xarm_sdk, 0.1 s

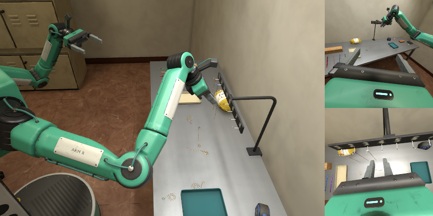R 651 -605 306, 48 -41 -77, -65 -76 0, 25. L 543 9 355, 22 -96 -17, -97 -22 -1, 110. Camera 12 -923 865, 56 50 -66, 67 -74 0
right.set_servo_cartesian([651.1, -605.1, 306.1, 180.0, -39.3, -40.5])
right.set_gripper_position(195)
left.set_servo_cartesian([542.7, 8.7, 355.2, -176.5, -80.0, -80.5])
left.set_gripper_position(850)

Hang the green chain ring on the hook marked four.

right.set_servo_cartesian([616.5, -611.1, 270.9, 179.8, -35.7, -42.5])
left.set_servo_cartesian([542.5, 8.2, 355.4, -176.1, -80.0, -80.9])
